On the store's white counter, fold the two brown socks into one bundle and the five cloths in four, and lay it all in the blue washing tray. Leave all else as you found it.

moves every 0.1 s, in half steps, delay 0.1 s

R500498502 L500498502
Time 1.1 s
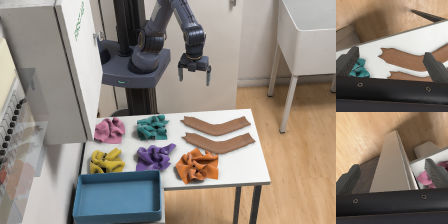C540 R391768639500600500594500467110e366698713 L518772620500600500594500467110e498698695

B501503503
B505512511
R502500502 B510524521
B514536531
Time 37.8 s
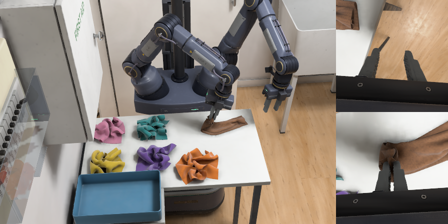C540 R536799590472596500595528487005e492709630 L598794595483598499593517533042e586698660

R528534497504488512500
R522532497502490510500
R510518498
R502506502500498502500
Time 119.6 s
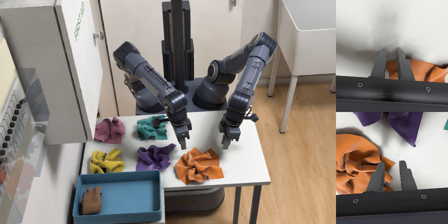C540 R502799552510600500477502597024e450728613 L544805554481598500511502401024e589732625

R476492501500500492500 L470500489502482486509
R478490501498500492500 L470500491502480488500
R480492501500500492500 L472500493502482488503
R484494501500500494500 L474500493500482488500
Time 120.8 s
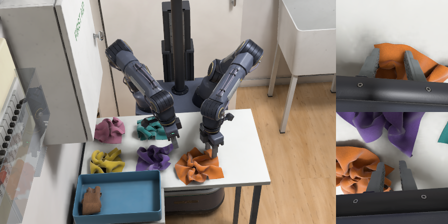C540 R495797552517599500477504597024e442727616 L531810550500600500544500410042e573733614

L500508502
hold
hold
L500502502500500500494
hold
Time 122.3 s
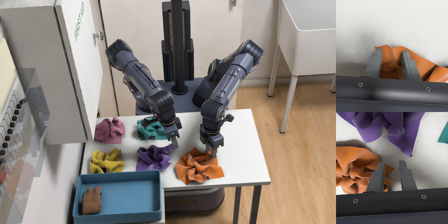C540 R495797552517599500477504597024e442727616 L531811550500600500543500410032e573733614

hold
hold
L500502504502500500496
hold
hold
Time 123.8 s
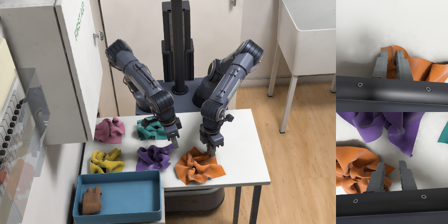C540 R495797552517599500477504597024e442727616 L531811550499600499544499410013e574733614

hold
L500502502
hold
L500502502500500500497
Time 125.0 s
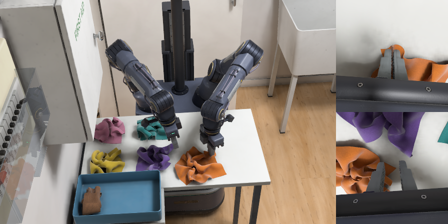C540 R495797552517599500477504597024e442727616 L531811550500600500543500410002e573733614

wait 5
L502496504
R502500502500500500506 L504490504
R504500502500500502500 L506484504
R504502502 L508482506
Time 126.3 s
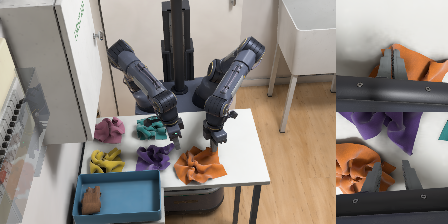C540 R497799552514599501477503597035e444727615 L535807552497600500539501408002e576732617

R520502505498500506500 L534492515497526516500e545502524
R520504505500500506500 L536490515497528518500e547504526
R522504505500500508500 L536492515495530518500e543502525
R518504507500500506505 L532492515493528516500e537502525
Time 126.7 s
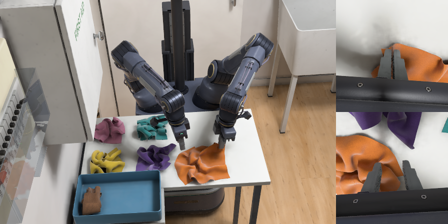C540 R502800552509600500477502597035e448728614 L542805554485599499520502402002e585731623

R516502507500500504500 L528494513496524514500
R512502504500500504500 L522494511496520510500
R508500502 L512496506498510506500
R502500502
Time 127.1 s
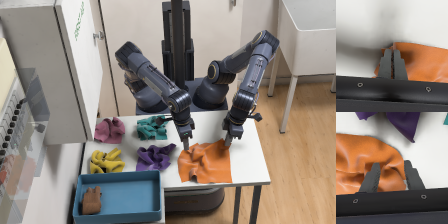C540 R505800553506600500476501597040e452728613 L548804557476597499504500400002e592731628

hold
hold
hold
hold
R500500504500510500500
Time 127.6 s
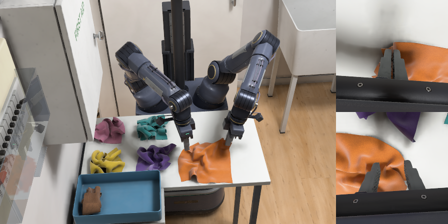C540 R505800553506600500476501597040e452729613 L548804557475597499504500400002e592732628

R502500506500518502500 L500498502498502500500
R504500506502524502500
R506502508502526500500
R506502508502528500500
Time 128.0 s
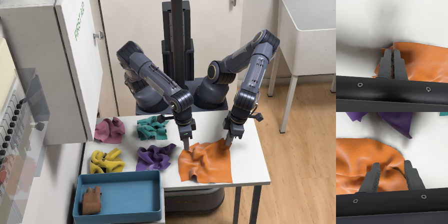C540 R506801554505600500490500600040e454728613 L548804557475597499503499400002e592731629

R506502508500530502500
R506502508500532502500
R506502510502534500500
R506500510502534500500
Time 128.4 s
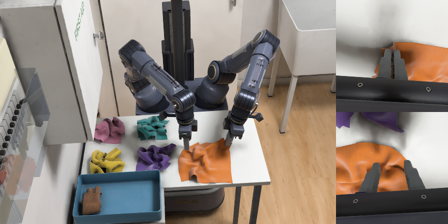C540 R508802555504600500513500599040e456727614 L548804557475597499503499400002e592731629

R506502510500536502500
R508502510500536502500
R506502510502536502500
R508502510502534502500
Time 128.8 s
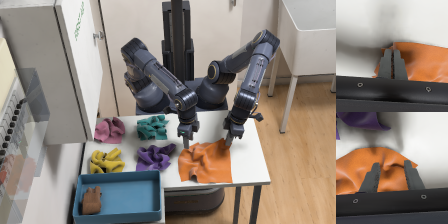C540 R509802557503600500539499592040e458726616 L548804557475597499503499400002e592731629

R506502508500534500500
R506502510500534500500
R506502510500534502500
R506502508500532502500
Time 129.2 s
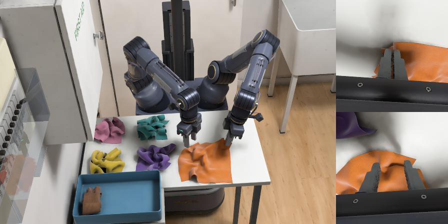C540 R511803559502600500562499579040e460726617 L548804557475597499503499400002e592731629

R506502508500528500500
R504502508500528500500
R504502508500524500503
R504502506500522502500
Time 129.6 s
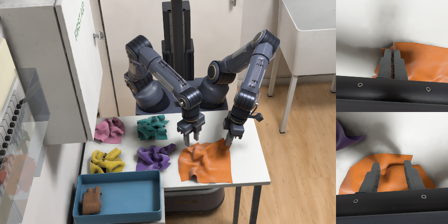C540 R512804560501600499577500564040e463725619 L548804557475597499503499400002e592731629

R502500506500518502500
R502498504500510500500
hold
hold
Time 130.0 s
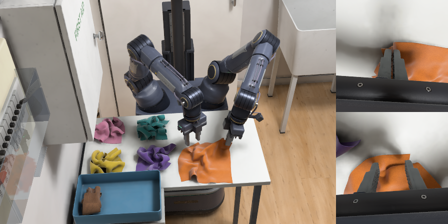C540 R513804561500600500583500555043e464725619 L548804557475597499503499400002e592731629

hold
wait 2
R500510504500502500500
R502520506500504500500
R502524506500506500500
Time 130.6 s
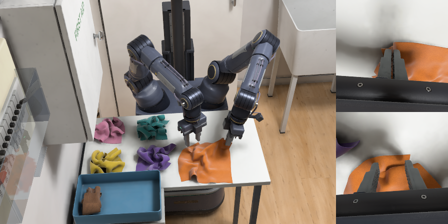C540 R513805561500600500584500554043e464725619 L548804557475597499503499400002e592731629

R500524504
R500520502
R500514502
R500510502
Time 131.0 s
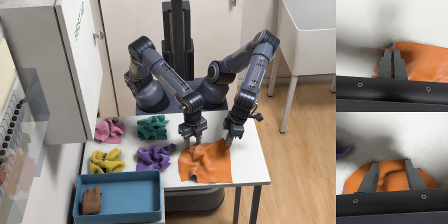C540 R514810562500600500585500552043e465726618 L548804557475597499503499400002e592731629

R498508502
hold
R498506502
hold
hold
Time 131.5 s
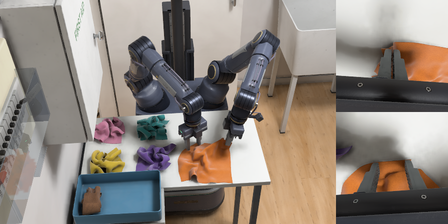C540 R514811562501600500585500553043e465726618 L548804557475597499503499400002e592731629

R498506502500500502494
hold
hold
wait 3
R496506502500502502496
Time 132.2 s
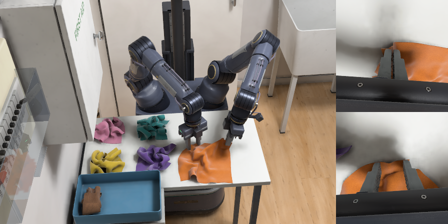C540 R514811562501600500585500553037e465726618 L548804557475597499503499400002e592731628

hold
hold
hold
R496506502500500500496
hold
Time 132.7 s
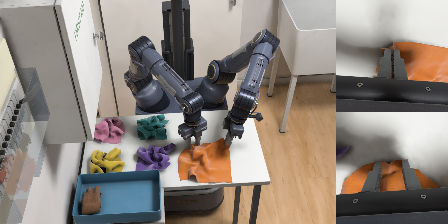C540 R514811562501600499585500552033e465726618 L548804557475597499503499400002e592731628

hold
hold
R496506502500500502495
hold
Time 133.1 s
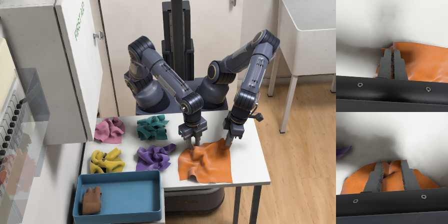C540 R514811561501600499585499552029e465726618 L548804557475597499503499400002e592731628

hold
hold
R496506504502500502496
hold
hold
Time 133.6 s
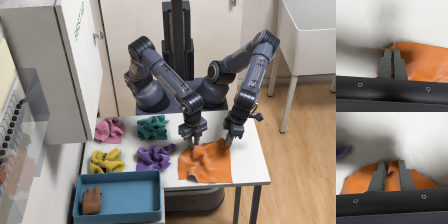C540 R514811561501600500585499552021e465726618 L548804557475597499503499400002e592731628

hold
R496506502500500502496
hold
hold
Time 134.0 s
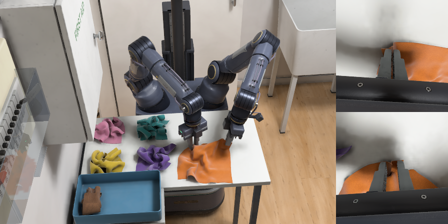C540 R514811561501600499585499552017e465726618 L548804557475597499503499400002e592731628

hold
R496506502500500502495
hold
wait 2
R496506504502500502497
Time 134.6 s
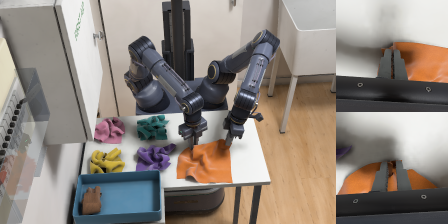C540 R514811561501600499585500552013e465726618 L548804557475597499503499400002e592731628

R496506504502500502497
hold
hold
R498506504500500500496
hold
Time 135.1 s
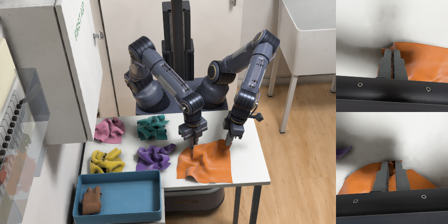C540 R514811561501600500585500552010e465726618 L548804557475597499503499400002e592731628

R496506502500500502504
hold
R498506504502498502495
R498506504
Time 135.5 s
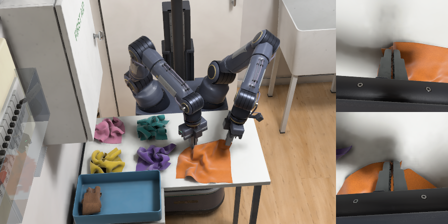C540 R514811561500600499586500552006e465726618 L548804557475597499503499400002e592731628

R498506504500500500500
hold
hold
hold
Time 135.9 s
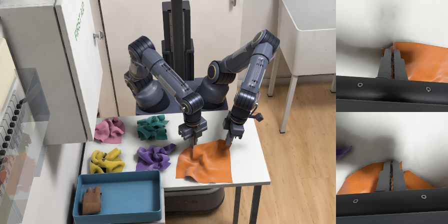C540 R514811561501600499585500552002e465726618 L548804557475597499503499400002e592731628

hold
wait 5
R494498504502492498500 L500496504
R492488504502484496500 L500492506
R492478504500478496500 L502488508
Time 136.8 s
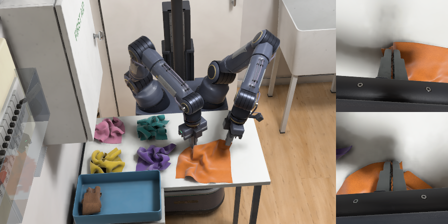C540 R514811562501600500584499554002e465726618 L548804557475597499503499400002e592731629

R492470504498476494500 L504488508
R492470504498474494500 L504488510
R490470504498474492500 L502486510
R492472504498474494500 L504484510
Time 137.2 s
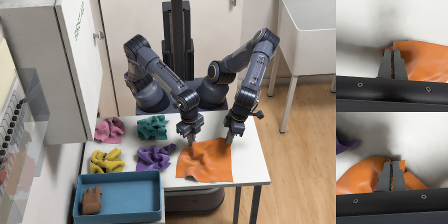C540 R512806562505600500574496568002e460724619 L549802558475597499503499400002e592730631

R492472506498472494500 L504484512
R492472508498470494500 L504484514
R492474510496468492500 L503480516
R492474510496468492500 L503478516
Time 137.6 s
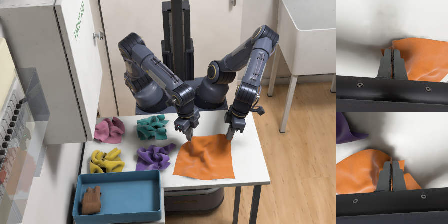C540 R511800563510599500558494581002e455723621 L550799560475597499503499400002e592729633

R492474512496466492500 L505476518
R492472514494466492500 L505476518
R491472516494466494500 L505474520
R489472516494468494500 L507474522
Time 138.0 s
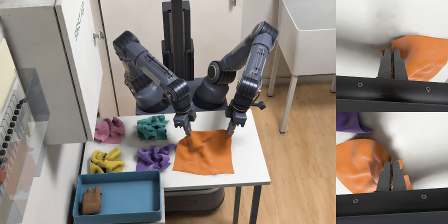C540 R510794565517599500535494593002e449722623 L551794564475597499503499400002e592726638

R489474516494470494500 L507472522
R489472518494472494500 L507472522
R487472518494474496500 L509472522
R487472518496478498500 L511470524
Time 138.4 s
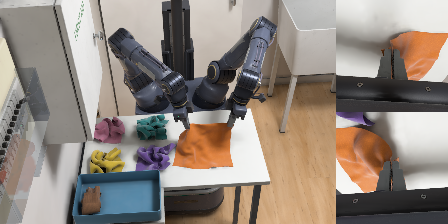C540 R509788568522597500513497599002e444720627 L551788568475597499503499400002e591724643

R487470518496484498500 L509468522
R495466520496488498500 L503466524
R495468522498492498500 L501468524
R497466522 L501468526502500500500
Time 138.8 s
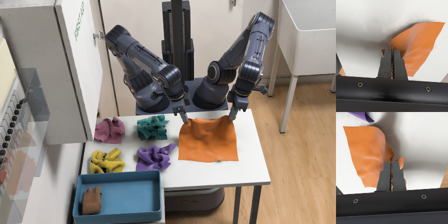C540 R507782572524597500500500600002e441719630 L553782573475597499503499400002e590721649

R495462526 L501464528
R495456530 L501458532
R497454534 L501454534
R497454534 L501454534
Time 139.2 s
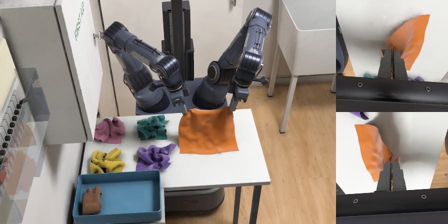C540 R506774577525597500498500600002e439717635 L554774579475597499503500400002e588719655

R497454534 L501454534
R495456534 L499454532
R495460532 L501458530
R497464528 L501464526
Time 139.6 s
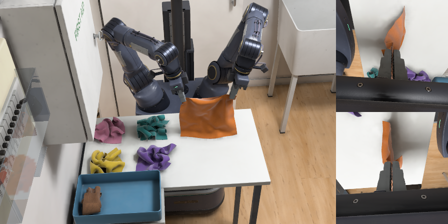C540 R505765584525597500498500600002e437716640 L554764585475597499503500400002e585717662

R497470522 L499470522
R500484514 L500482514
R500494506
hold
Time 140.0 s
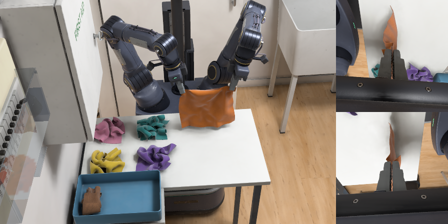C540 R505759588525597500498500600002e436715643 L554758590475597499503500400002e584716665

hold
hold
hold
hold
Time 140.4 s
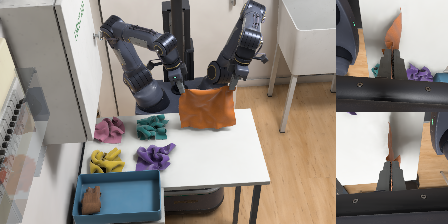C540 R505759588525597500498500600002e436715643 L554758590475597499503500400002e584716665

hold
hold
hold
hold
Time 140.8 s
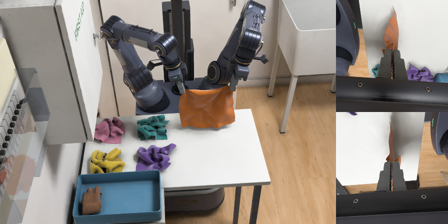C540 R505759588525597500498500600002e436715643 L554758590475597499503500400002e584716665

hold
hold
hold
hold
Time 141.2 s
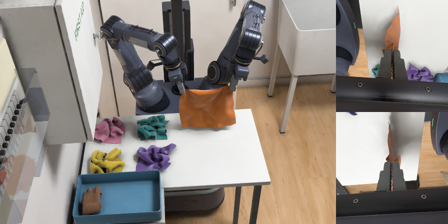C540 R505759588525597500498500600002e436715643 L554758590475597499503500400002e584716665

hold
hold
hold
hold
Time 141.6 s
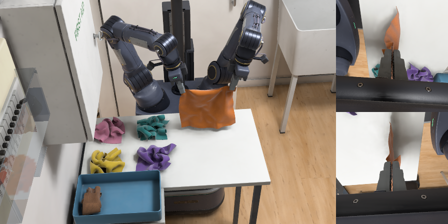C540 R505759588525597500498500600002e436715643 L554758590475597499503500400002e584716665

hold
hold
hold
hold
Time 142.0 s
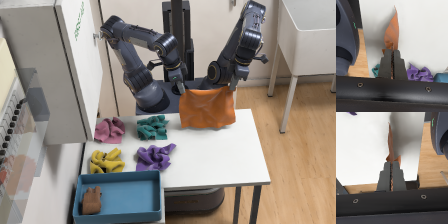C540 R505759588525597500498500600002e436715643 L554758590475597499503500400002e584716665

hold
hold
hold
hold
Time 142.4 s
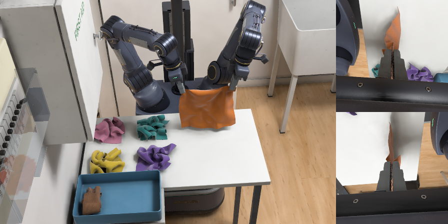C540 R505759588525597500498500600002e436715643 L554758590475597499503500400002e584716665

R500510496 L500510496
R502522490 L502522488
R505530484 L503530484
R505530480 L503530482
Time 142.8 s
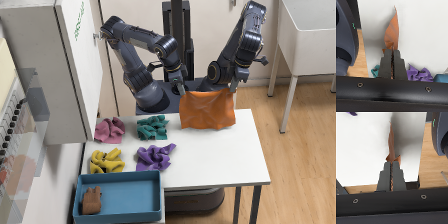C540 R505761587525597500498500600002e436715642 L554761588475597500503500400002e584717664

R501526478 L501526478
R499524476 L501522474
R499522470 L499520472
R501520468 L499520470
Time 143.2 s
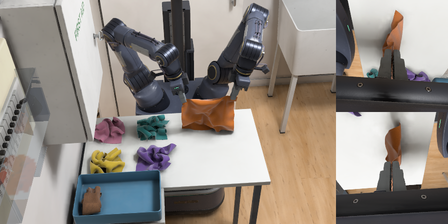C540 R506767582525597501498500600002e438716638 L555767583475597500503500400002e586718659

R501520468 L499520468
R499522466 L501522466
R499526466 L501526466498500500500
R499528466 L501530466
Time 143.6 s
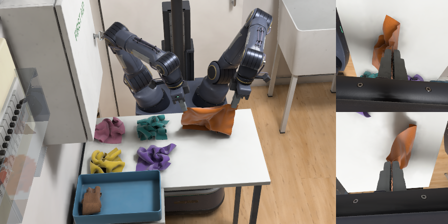C540 R506772574525597501498500600002e440718633 L555772576475597500503500400002e589720652

R501532464 L499532464
R501534464 L499534464
R499536464 L499536464
R499536462 L501536464
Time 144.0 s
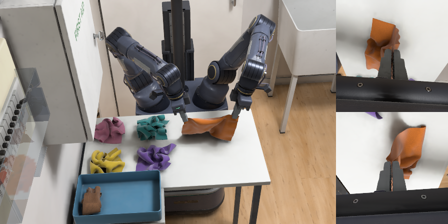C540 R507779566525597501498500600002e442720627 L555779568475597499503500400002e590723644

R499540462 L501538462
R499542460 L499540460e512528452
R499540460 L499542460
R501540460 L501542460
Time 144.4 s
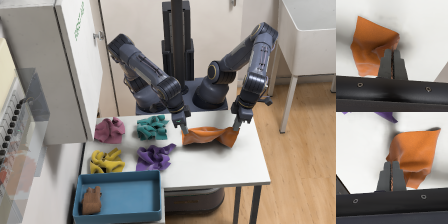C540 R507788557525597501498500600002e445724619 L556788559475597499503500400002e592728635

R501536464 L499536464
R499530472 L499530472
R498516486 L501516484
R498504498
